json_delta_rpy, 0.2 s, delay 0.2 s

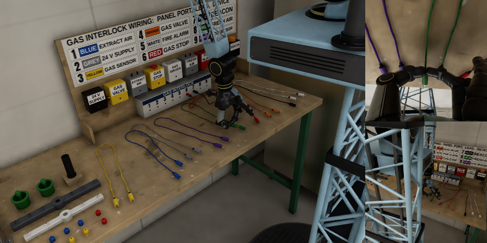R 439 -34 37, -9 -7 -99, 4 -100 7, 0, tips 0 -13 158, 30 113 166, 0 8 160, -30 113 166. Base. Camera -261 834 757, 65 -55 -53, -69 -72 -9

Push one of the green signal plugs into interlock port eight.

{"arm": {"position": {"x": -1.1, "y": 0.2, "z": 0.6}, "index": {"index_x": 0.0, "index_y": -1.0, "index_z": 0.8}, "middle": {"middle_x": 0.0, "middle_y": -1.0, "middle_z": -1.0}, "ring": {"ring_x": 0.0, "ring_y": 1.5, "ring_z": -0.8}}}
